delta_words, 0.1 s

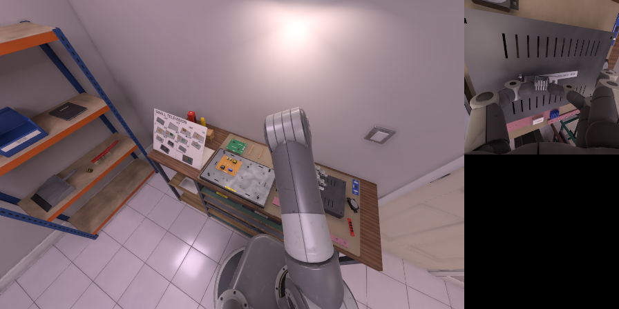R 421 800 460, 37 92 -14, 82 -39 -43, 22, tips 0 -24 158, 30 113 167, 0 21 161, -30 111 167. Base. Head 28 52. Camera 1741, 0 79 62, 100 0 0

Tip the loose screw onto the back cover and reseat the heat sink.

R left 12 up 20 away 3 tipaway 0 close 15t500502499i500504496m500497499r500500500 B500500500 E499500
